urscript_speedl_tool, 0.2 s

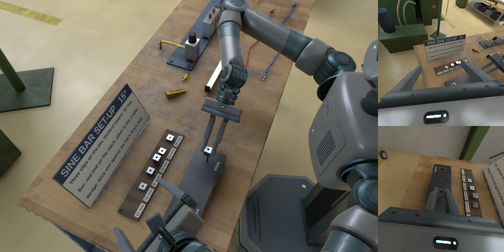R 64 849 512, -32 63 -71, -91 0 41, 24. L -104 631 234, -48 60 63, 65 -24 72, 128. Base. Camera 1834, 0 81 58, 100 0 0

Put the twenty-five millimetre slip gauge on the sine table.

speedl(in_tool([-0.009, -0.001, 0.005, 0.00, 0.00, 0.00]), a=5) # right
rq_move(255) # right
speedl(in_tool([0.000, 0.000, 0.000, 0.00, 0.00, 0.00]), a=5) # left
rq_move(0) # left
set_base([0.000, 0.000, 0.00])
